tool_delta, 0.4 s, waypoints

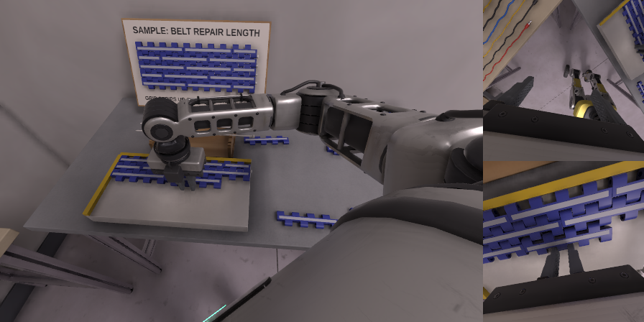R -138 433 273, 0 100 -1, 100 0 -7, 17. L -376 113 -38, 0 100 0, 85 0 53, 110. Base. Head -32 51. Camera 483, 0 78 63, 100 0 0

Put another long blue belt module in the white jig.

R507499500500500500515 L500500500 B500500500 E501500
